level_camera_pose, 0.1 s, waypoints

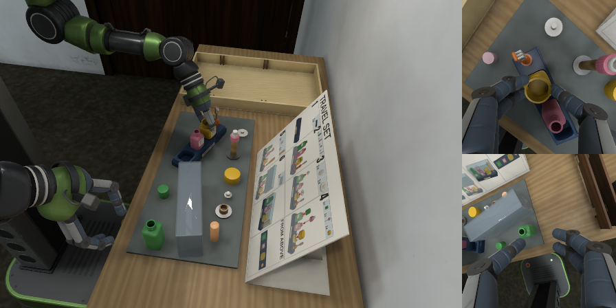R -197 508 303, 42 90 6, -33 22 -92, 40, tips 0 -29 146, 12 28 147, -12 28 146. L -42 623 738, 21 96 16, 47 5 -88, 30, tips 0 24 145, 12 -22 146, -12 -24 146. Base. Camera 713, 3 72 70, 100 -5 0
R451627326542590506467522408040t500500500i500500500m500500500 L490656434521596516547505412030t500500500i500500500m500500500 B500500500

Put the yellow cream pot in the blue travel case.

R451627326542591506467521408039m500499500 L490659434522596517547504412016t500490497i500507498m500508498 B501501500
